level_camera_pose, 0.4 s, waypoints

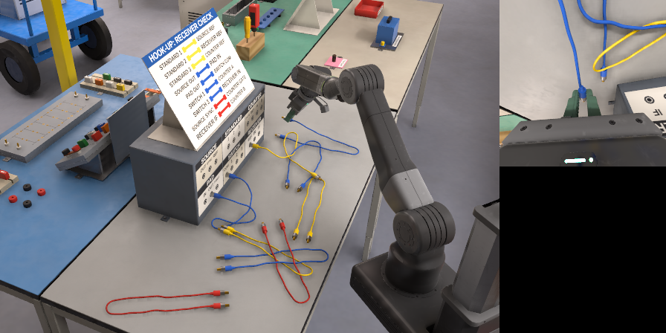R 154 1068 1743, -40 88 25, -53 0 -85, 13. Camera 1136, 0 60 80, 100 0 0
R538767686460588525447500415013

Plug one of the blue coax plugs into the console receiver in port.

R522763648457588519459500409000
